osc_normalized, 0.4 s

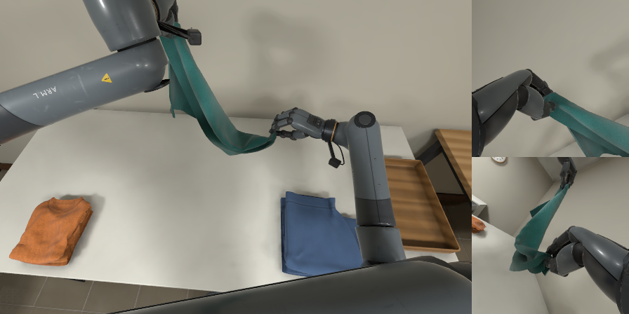R 555 -210 1123, 39 55 -74, 43 61 67, 0, tips 19 45 121, 25 61 126, 6 55 124, -13 51 121. L 637 52 1411, 50 3 -87, -85 19 -49, 0, tips 16 -43 121, 24 -56 124, 6 -56 124, -13 -51 121. Base. Head -9 56. Camera 121 -11 1670, 55 -9 -83, -16 -99 0

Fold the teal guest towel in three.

[0.000, 0.000, 0.000, 0.000, 0.000, 0.000, 1.00, 0.000, 0.000, 0.000, 0.000, 0.000, 0.000, 0.000, 0.000, 0.000, 0.000, 0.000, 0.000, 0.000, 0.000, 0.000, 0.000, 0.000, 0.000, 1.00, 0.000, 0.000, 0.000, 0.000, 0.000, 0.000, 0.000, 0.000, 0.000, 0.000, 0.000, 0.000, 0.000, 0.000, 0.000, 0.000, 0.000]
